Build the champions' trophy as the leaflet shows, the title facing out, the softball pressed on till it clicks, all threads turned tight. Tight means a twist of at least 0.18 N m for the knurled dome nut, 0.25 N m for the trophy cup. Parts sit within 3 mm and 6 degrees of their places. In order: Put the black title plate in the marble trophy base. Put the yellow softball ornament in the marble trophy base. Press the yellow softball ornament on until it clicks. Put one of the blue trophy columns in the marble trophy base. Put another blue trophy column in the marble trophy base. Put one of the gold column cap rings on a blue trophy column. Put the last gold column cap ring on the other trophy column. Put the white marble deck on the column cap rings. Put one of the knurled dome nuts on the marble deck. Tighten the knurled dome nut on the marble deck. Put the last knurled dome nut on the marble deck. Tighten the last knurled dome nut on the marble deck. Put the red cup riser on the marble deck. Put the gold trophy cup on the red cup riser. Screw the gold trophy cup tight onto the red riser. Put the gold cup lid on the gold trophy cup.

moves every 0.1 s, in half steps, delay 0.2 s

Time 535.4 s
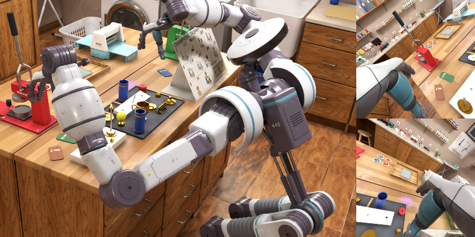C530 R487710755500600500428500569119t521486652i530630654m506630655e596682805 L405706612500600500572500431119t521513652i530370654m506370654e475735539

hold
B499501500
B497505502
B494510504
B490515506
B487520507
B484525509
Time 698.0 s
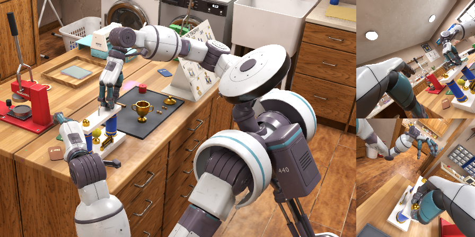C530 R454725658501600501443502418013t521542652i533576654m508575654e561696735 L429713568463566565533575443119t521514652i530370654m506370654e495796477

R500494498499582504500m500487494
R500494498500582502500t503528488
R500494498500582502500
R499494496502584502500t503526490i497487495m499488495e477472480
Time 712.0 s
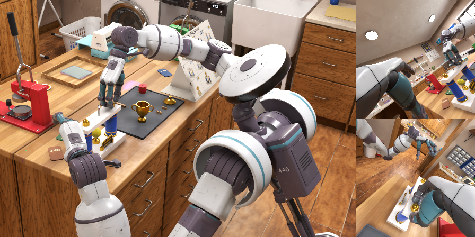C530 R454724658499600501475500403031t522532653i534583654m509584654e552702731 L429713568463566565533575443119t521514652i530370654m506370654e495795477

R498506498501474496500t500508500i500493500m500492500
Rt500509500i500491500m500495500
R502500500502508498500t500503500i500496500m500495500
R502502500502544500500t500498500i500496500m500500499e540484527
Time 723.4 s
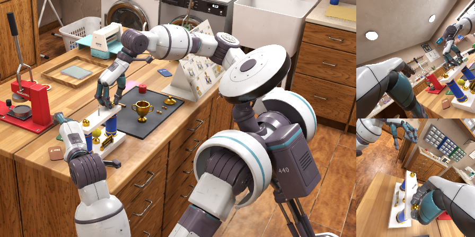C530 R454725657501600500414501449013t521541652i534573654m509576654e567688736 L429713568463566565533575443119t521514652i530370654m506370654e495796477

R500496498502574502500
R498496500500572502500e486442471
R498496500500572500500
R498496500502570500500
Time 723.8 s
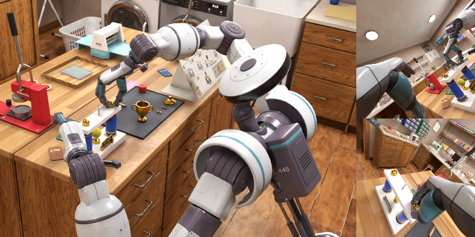C530 R454725657500600499400500502013t520541652i534573654m509576654e567676732 L429713568463566565533575443119t521514652i530370654m506370654e495795477

R498496500502570500500e452468458
R500496500502572500500e442486458
R500496500502572500500
R500496500500570500500
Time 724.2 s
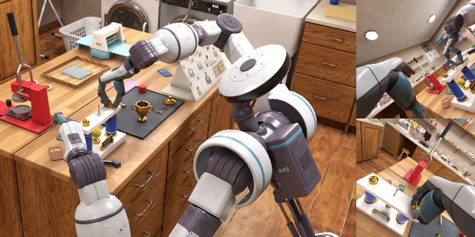C530 R454725657500600499414500552013t519541652i534573654m509576654e558669724 L429713567463566565533575443119t521514652i530370654m506370654e495795477

R500496500500570498500t508531487m499484492e446468443
R500496500502560498500e458464447
R502494500502542498500e473464455
R502494500500530500500
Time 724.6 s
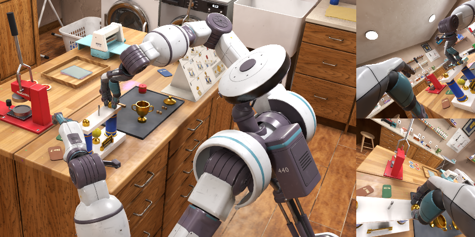C530 R453725656500600499450501587013t518542652i534572654m509577654e548664714 L429713568463566565533575443119t521514652i530370654m506370654e495795477

R502494502500526500500t510530488m498482492
R502494500500524500500
R502500500500498500500
hold
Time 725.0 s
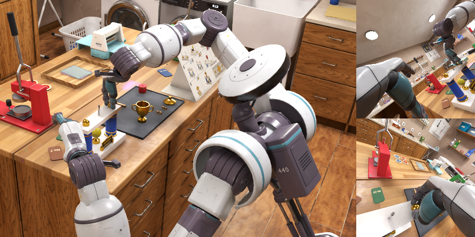C530 R453725656500600499470500596012t518542652i534572654m508577654e544662709 L429713568463566565533575443119t521514652i530370654m506370654e495795477

Rt511530488m500483492
hold
hold
R502498500500518500500
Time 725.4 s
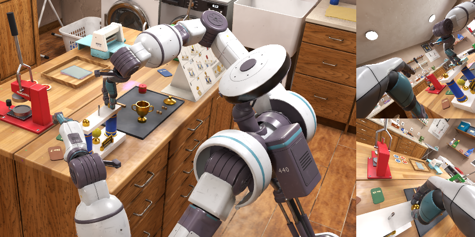C530 R453725656499600499467500595012t519542652i534573654m508576654e545662710 L429713568463566565533575443119t521514652i530370654m506370654e495796477

R502498500500536500500e478492474
R502498500500546500500
R502498500500546500500t512530487i497485494
R504498501500534500500
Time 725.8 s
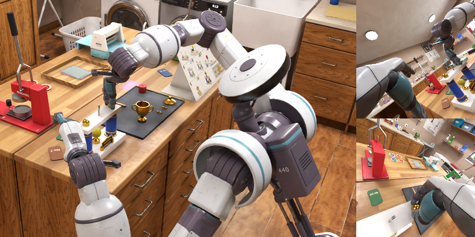C530 R453725656499600499483501598012t518542652i534572654m508576654e542662707 L429713568463566565533575443119t521514652i530370654m506370654e495795477

R502500500500496500500
hold
hold
hold
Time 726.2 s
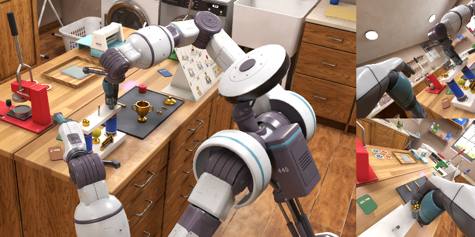C530 R453725657499600499493501600012t519542652i535572654m508576654e541662706 L429713568463566565533575443119t521514652i530370654m506370654e495796477

Rt512531488
Rt510526491i497487495m500486494
Rt504511497i498495498m500494498
Rt499500500i500501500m499500500
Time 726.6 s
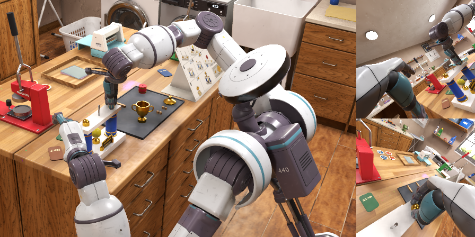C530 R453725657499600499492501600012t519541652i535572654m508576654e541662706 L429713568463566565533575443119t521514652i530370654m506370654e495796477

Rt500499500m500501500
R502500500500502500500i500501500
Rt501500500m500501500
R502498500500500500500t501498500i500502500m500502500
R502478502500498500500t501494500i500508500m500507500
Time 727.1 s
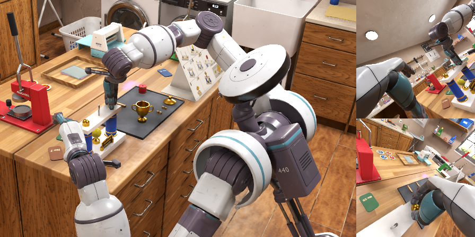C530 R453725657499600499493501600016t518539652i535574654m508578654e540662706 L429713568463566565533575443119t521514652i530370654m506370654e495796477

R503454509t502497500i499505500m501503500e516476499
R506444525500496500500t502497500i499506500m501504500e529472507
R513452545500492500500t501495500i499506500m501505500
R519470574500488500500t501491500i499509500m500509500
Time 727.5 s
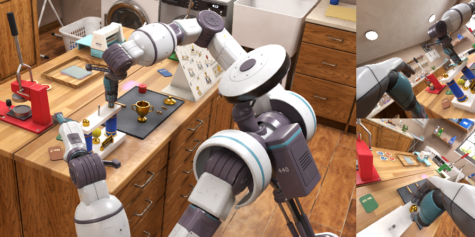C530 R454719658499600499492501600026t520535652i535580654m508582654e544659706 L429713568463566565533575443119t521514652i530370654m506370654e495796477

R523486595500484500500t501491501i500509501m500509501
R525502607500484500500m500505501e574516567
R525510607500482500500m500501500e577518563
R526516605500482500500t500499500e577526561
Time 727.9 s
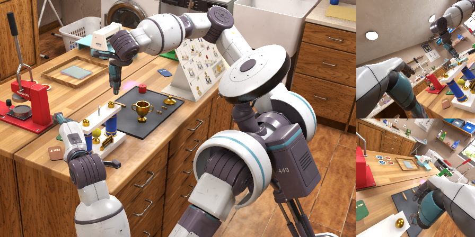C530 R458714674499600499482501598045t521526653i534590655m509592655e557660718 L429713568463566565533575443119t521514652i530370654m506370654e495796477

R526522603500482500500e576534559
R526526605502482500500e576536555
R526528605502484500500e577536551
R526530603500484500500e576540546
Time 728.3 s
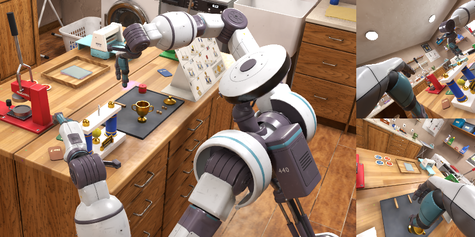C530 R463717696500600499469501595047t521525653i534592655m509592654e573666730 L429713568463566565533575443119t521514652i530370654m506370654e495796477

R526530603500482500500e578540543
R526532605500482500500e577542539
R526530603500484500500e570538531
R526530603502484500500e568542529
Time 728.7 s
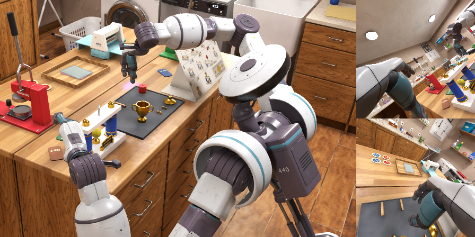C530 R468724718500600499457501590047t521525653i534592655m509592654e589675739 L429713568463566565533575443119t521514652i530370654m506370654e495796477

R526530603502482502500e567540525
R526532603500484502500e564536520
R526536601500484500500e556536517
R525546597500484500500e550542516
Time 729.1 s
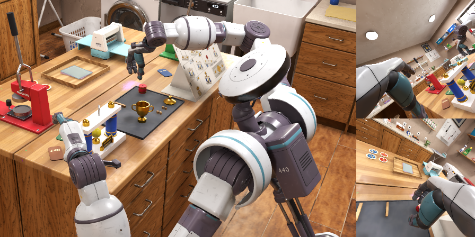C530 R473730740500600500446501584047t521525653i534592655m509592654e602683745 L429713568463566565533575443119t521514652i530370654m506370654e495796477

R522556589502486502500e546540513
R516566567502490502500
R510568542502492500500
R505556519500496500500
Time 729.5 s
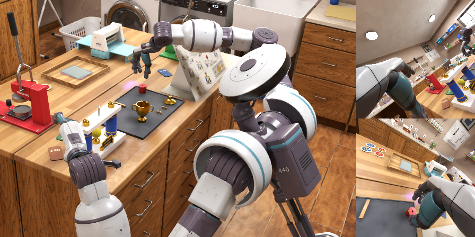C530 R478740760500600500437500578047t521525653i534592655m509592654e611691747 L429713568463566565533575443119t521514652i530370654m506370654e495796477

R503536507
R500516500
R500506498
hold
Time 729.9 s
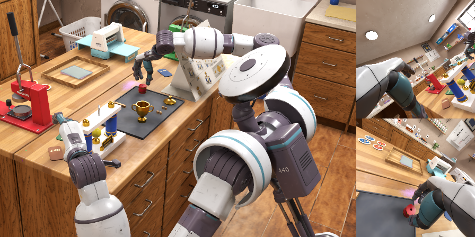C530 R479751764500600500435501576047t521525653i534592655m509592654e612695748 L429713568463566565533575443119t521514652i530370654m506370654e495796477

hold
hold
R498516500
R498530500
R498540500e498510502
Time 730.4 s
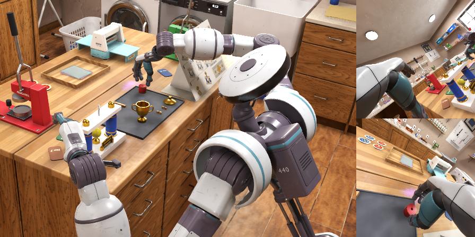C530 R479751764500600500435500576047t521525653i534592655m509592654e612696749 L429713568463566565533575443119t521514652i530370654m506370654e495795477

R498534500e502504500
R500526500
R500518500500498500500t500501500i500496499m500498500
Rt500505500i500493499m500495500
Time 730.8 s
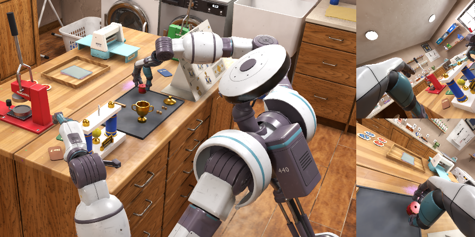C530 R479759764500600500435500576047t521525653i534592655m509592654e612698749 L429713568463566565533575443119t521514652i530370654m506370654e494796477

Rt500508500i500490500m500492500
R500500500t500510500i500490500m500490500
Rt500510500i500490500m500489500
Rt500499500i499499500m500499500
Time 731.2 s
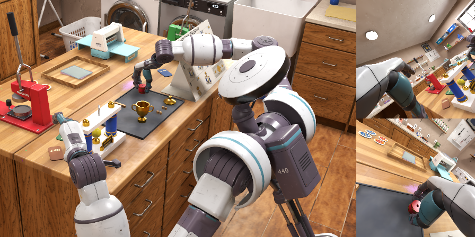C530 R479760764500600500435500576033t521531653i534583655m509585654e612698749 L429713568463566565533575443119t521514652i530370654m506370654e494796477

Rt500504498i499499499m500499498
Rt501510497i499497498m500497497
Rt501514496i499494498m500494497
Rt501513497m500494498
